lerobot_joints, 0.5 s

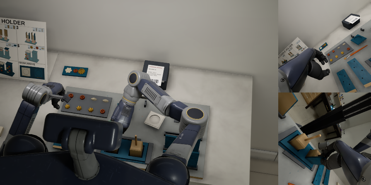R joints 7 73 -90 52 120 -96 -146, 429 32 136, -7 43 -90, -100 -4 6, 0, tips 15 38 124, 25 54 125, 6 53 125, -10 42 56, -20 38 54. L joints 64 42 -59 118 35 -96 19, 460 273 225, 0 -1 -100, -100 0 0, 22, tips 15 -28 125, 23 -65 125, 6 -65 125, -10 -40 67, -21 -39 60. Torso joints 640. Base. Camera -419 -242 1621, 57 12 -81, 18 -98 -2
{"right_j1.pos": 7.3, "right_j2.pos": 73.0, "right_j3.pos": -89.7, "right_j4.pos": 52.3, "right_j5.pos": 120.3, "right_j6.pos": -95.6, "right_j7.pos": -146.1, "right_grip.pos": 0, "right_thumb_x.pos": 15.2, "right_thumb_y.pos": 38.3, "right_thumb_z.pos": 123.8, "right_index_x.pos": 24.7, "right_index_y.pos": 53.6, "right_index_z.pos": 125.2, "right_middle_x.pos": 5.9, "right_middle_y.pos": 53.3, "right_middle_z.pos": 125.2, "right_ring_x.pos": -10.4, "right_ring_y.pos": 42.2, "right_ring_z.pos": 56.2, "right_little_x.pos": -20.4, "right_little_y.pos": 37.8, "right_little_z.pos": 54.0, "left_j1.pos": 64.1, "left_j2.pos": 41.9, "left_j3.pos": -59.4, "left_j4.pos": 117.6, "left_j5.pos": 34.9, "left_j6.pos": -95.5, "left_j7.pos": 18.5, "left_grip.pos": 23, "left_thumb_x.pos": 14.8, "left_thumb_y.pos": -28.3, "left_thumb_z.pos": 124.6, "left_index_x.pos": 23.4, "left_index_y.pos": -65.2, "left_index_z.pos": 125.1, "left_middle_x.pos": 5.8, "left_middle_y.pos": -65.1, "left_middle_z.pos": 125.3, "left_ring_x.pos": -9.9, "left_ring_y.pos": -40.0, "left_ring_z.pos": 66.5, "left_little_x.pos": -21.4, "left_little_y.pos": -39.1, "left_little_z.pos": 60.0, "t1.pos": 639.6, "forward.pos": 0.0, "left.pos": 0.0, "turn_left.pos": 0.0}

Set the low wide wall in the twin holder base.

{"right_j1.pos": 7.6, "right_j2.pos": 72.7, "right_j3.pos": -89.9, "right_j4.pos": 53.4, "right_j5.pos": 119.7, "right_j6.pos": -94.7, "right_j7.pos": -145.8, "right_grip.pos": 0, "right_thumb_x.pos": 18.1, "right_thumb_y.pos": 64.6, "right_thumb_z.pos": 111.3, "right_index_x.pos": 20.9, "right_index_y.pos": 40.7, "right_index_z.pos": 119.2, "right_middle_x.pos": 5.4, "right_middle_y.pos": 40.3, "right_middle_z.pos": 118.3, "right_ring_x.pos": -10.6, "right_ring_y.pos": 42.5, "right_ring_z.pos": 55.5, "right_little_x.pos": -19.4, "right_little_y.pos": 37.8, "right_little_z.pos": 54.4, "left_j1.pos": 64.1, "left_j2.pos": 41.9, "left_j3.pos": -59.4, "left_j4.pos": 117.6, "left_j5.pos": 34.9, "left_j6.pos": -95.5, "left_j7.pos": 18.5, "left_grip.pos": 23, "left_thumb_x.pos": 14.6, "left_thumb_y.pos": -28.0, "left_thumb_z.pos": 124.6, "left_index_x.pos": 23.4, "left_index_y.pos": -65.2, "left_index_z.pos": 125.1, "left_middle_x.pos": 5.8, "left_middle_y.pos": -65.2, "left_middle_z.pos": 125.4, "left_ring_x.pos": -9.9, "left_ring_y.pos": -40.1, "left_ring_z.pos": 66.6, "left_little_x.pos": -21.2, "left_little_y.pos": -39.1, "left_little_z.pos": 60.1, "t1.pos": 639.6, "forward.pos": -0.2, "left.pos": -0.1, "turn_left.pos": 0.0}
